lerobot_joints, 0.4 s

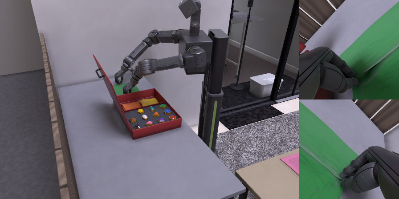R joints 76 52 -109 86 56 -26 39, 578 -266 14, 1 1 -100, 95 32 1, 0, tips 12 30 105, 21 40 105, 3 40 105, -11 38 103, -23 40 92. L joints 81 -2 -119 82 47 -76 120, 509 -56 13, 0 0 -100, -95 -32 0, 0, tips 14 -32 104, 17 -43 106, 3 -41 105, -11 -38 102, -23 -40 92. Torso joints 734. Base. Camera 422 1612 951, -4 -86 -51, -100 6 -2
{"right_j1.pos": 76.4, "right_j2.pos": 52.5, "right_j3.pos": -109.0, "right_j4.pos": 86.2, "right_j5.pos": 56.4, "right_j6.pos": -26.0, "right_j7.pos": 38.9, "right_grip.pos": 0, "right_thumb_x.pos": 11.7, "right_thumb_y.pos": 30.4, "right_thumb_z.pos": 104.7, "right_index_x.pos": 20.6, "right_index_y.pos": 39.7, "right_index_z.pos": 104.8, "right_middle_x.pos": 3.5, "right_middle_y.pos": 40.1, "right_middle_z.pos": 104.7, "right_ring_x.pos": -10.9, "right_ring_y.pos": 38.3, "right_ring_z.pos": 102.5, "right_little_x.pos": -22.9, "right_little_y.pos": 40.0, "right_little_z.pos": 92.0, "left_j1.pos": 80.9, "left_j2.pos": -1.6, "left_j3.pos": -118.7, "left_j4.pos": 81.5, "left_j5.pos": 47.4, "left_j6.pos": -75.7, "left_j7.pos": 120.0, "left_grip.pos": 0, "left_thumb_x.pos": 14.4, "left_thumb_y.pos": -32.1, "left_thumb_z.pos": 104.4, "left_index_x.pos": 16.9, "left_index_y.pos": -43.3, "left_index_z.pos": 105.8, "left_middle_x.pos": 3.1, "left_middle_y.pos": -40.8, "left_middle_z.pos": 104.8, "left_ring_x.pos": -10.9, "left_ring_y.pos": -38.0, "left_ring_z.pos": 102.5, "left_little_x.pos": -23.2, "left_little_y.pos": -39.8, "left_little_z.pos": 92.1, "t1.pos": 734.3, "forward.pos": 0.0, "left.pos": 0.0, "turn_left.pos": 0.0}

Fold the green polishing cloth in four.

{"right_j1.pos": 76.7, "right_j2.pos": 52.8, "right_j3.pos": -109.0, "right_j4.pos": 86.7, "right_j5.pos": 56.5, "right_j6.pos": -26.5, "right_j7.pos": 38.8, "right_grip.pos": 0, "right_thumb_x.pos": 15.2, "right_thumb_y.pos": 51.1, "right_thumb_z.pos": 96.3, "right_index_x.pos": 16.7, "right_index_y.pos": 30.5, "right_index_z.pos": 100.6, "right_middle_x.pos": 4.3, "right_middle_y.pos": 35.8, "right_middle_z.pos": 102.4, "right_ring_x.pos": -10.9, "right_ring_y.pos": 38.2, "right_ring_z.pos": 102.5, "right_little_x.pos": -22.7, "right_little_y.pos": 40.3, "right_little_z.pos": 92.0, "left_j1.pos": 81.2, "left_j2.pos": -1.3, "left_j3.pos": -118.6, "left_j4.pos": 82.2, "left_j5.pos": 47.6, "left_j6.pos": -76.1, "left_j7.pos": 120.0, "left_grip.pos": 0, "left_thumb_x.pos": 14.4, "left_thumb_y.pos": -50.2, "left_thumb_z.pos": 96.7, "left_index_x.pos": 16.0, "left_index_y.pos": -30.6, "left_index_z.pos": 100.6, "left_middle_x.pos": 3.5, "left_middle_y.pos": -37.0, "left_middle_z.pos": 103.0, "left_ring_x.pos": -10.9, "left_ring_y.pos": -38.4, "left_ring_z.pos": 102.1, "left_little_x.pos": -23.3, "left_little_y.pos": -40.2, "left_little_z.pos": 92.1, "t1.pos": 733.9, "forward.pos": -0.2, "left.pos": 0.0, "turn_left.pos": 0.0}
